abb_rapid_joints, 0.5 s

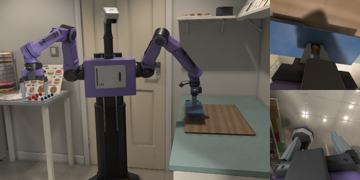R joints 152 -3 -26 85 40 -85 -3, 521 -389 1064, 0 0 -100, 0 -100 0, 94. L joints 140 6 -68 129 70 -51 -25, 206 539 878, 1 0 -100, 95 -31 1, 25. Torso joints 692. Camera 1881 -90 1344, -97 14 -20, 14 99 -2
T_ROB_R: MoveAbsJ [152.3,-3.0,-26.5,85.0,39.8,-84.9,-3.0], vmax, fine, tool0;
T_ROB_R: g_MoveTo 94.0;
T_ROB_L: MoveAbsJ [139.7,5.8,-67.8,129.5,69.7,-50.9,-25.0], vmax, fine, tool0;
T_ROB_L: g_MoveTo 24.6;
Set_torso [691.9];

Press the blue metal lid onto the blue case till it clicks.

T_ROB_R: MoveAbsJ [152.3,-3.0,-26.5,85.0,39.8,-84.9,-3.1], vmax, fine, tool0;
T_ROB_L: MoveAbsJ [144.8,21.1,-86.0,127.4,67.2,-50.2,-45.6], vmax, fine, tool0;
T_ROB_L: g_MoveTo 0.0;
